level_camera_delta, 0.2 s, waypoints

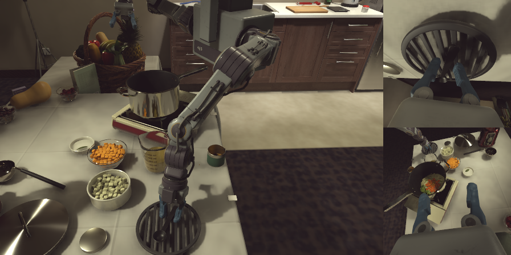R -267 279 1106, 4 59 -81, -99 -9 -11, 72. L -54 634 480, -13 93 -34, 94 0 -35, 26. Base. Camera 669, 0 57 82, 100 -1 0

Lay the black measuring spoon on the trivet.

L500499500500500500540
